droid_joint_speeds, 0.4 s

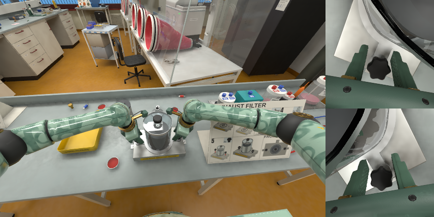R joints 65 36 -85 98 90 -76 10, 456 -104 76, 9 28 -96, 95 -30 0, 38. L joints 67 31 -88 95 91 -76 7, 454 74 76, 6 -28 -96, -98 -20 0, 38. Torso joints 400. Base. Camera 126 -7 618, 69 -7 -72, -9 -100 0

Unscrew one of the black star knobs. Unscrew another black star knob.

[-0.04, 0.24, 0.03, 0.13, 0.03, 0.05, -0.14, 0.65, -0.02, 0.13, 0.01, 0.09, 0.01, 0.01, -0.04, 0.65, 0.000, 0.000, 0.000, 0.000]
